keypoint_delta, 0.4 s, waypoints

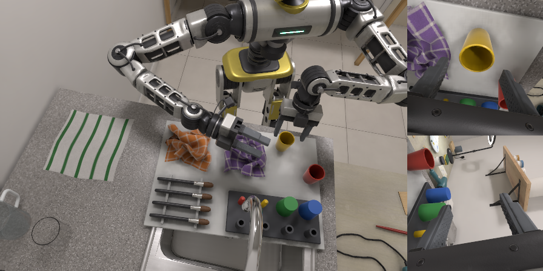R 175 645 300, 90 5 -43, 6 -100 1, 67. L 296 735 389, -5 97 -26, 98 0 -20, 73. Base. Camera 1011, 3 89 46, 100 -3 0

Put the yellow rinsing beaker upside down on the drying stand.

R495503505505489498494489496 L500531499500500499500500499 B500500500
